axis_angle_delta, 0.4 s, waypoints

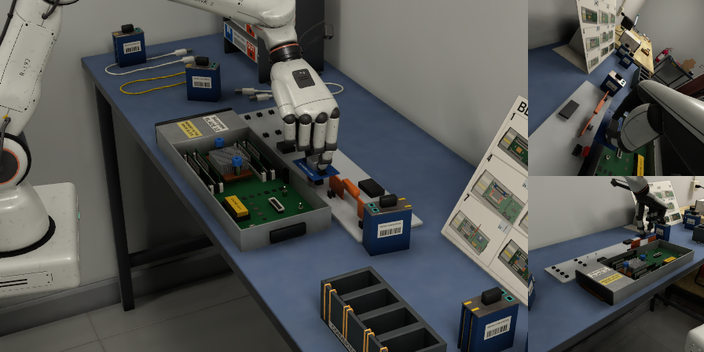R 661 -32 988, 2 0 -100, 24 -97 1, 12, tips 21 42 176, 22 87 178, 9 64 89, -15 61 79, -31 59 72. Base. Camera 286 -1494 1805, 16 86 -49, 98 -19 -2

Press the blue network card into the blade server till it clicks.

position: -6.3 -0.7 -1.9; rotation: -0.14 0.95 -0.26 0.8; gripper: 0.0; thumb: 0.1 1.4 -0.4; index: 0.2 -1.4 -0.5; middle: 0.0 0.0 0.0; ring: 0.0 0.1 0.0; little: 0.1 -0.1 0.1
base: 0.0 0.0 0.0
